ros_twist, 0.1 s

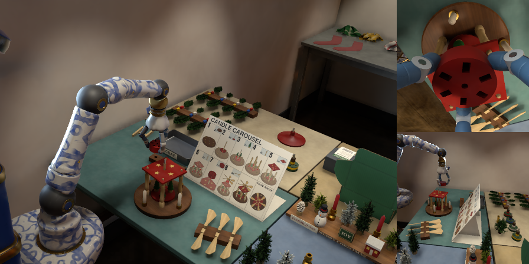R 538 20 972, 1 0 -100, 59 -81 0, 54, tips 0 -33 145, 31 19 146, -31 19 146. Base. Camera -565 -992 1937, 69 51 -51, 63 -77 9

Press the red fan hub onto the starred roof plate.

twist: {linear: {x: -0.043, y: -0.148, z: 0.070}, angular: {x: 0.00, y: 0.00, z: 0.00}}
gripper: {position: 0.040}
thumb: {thumb_x: 0.000, thumb_y: 0.000, thumb_z: 0.000}
index: {index_x: 0.000, index_y: 0.000, index_z: 0.000}
middle: {middle_x: 0.000, middle_y: 0.000, middle_z: 0.000}
cmd_vel: {linear: {x: 0.000, y: 0.000}, angular: {z: 0.00}}
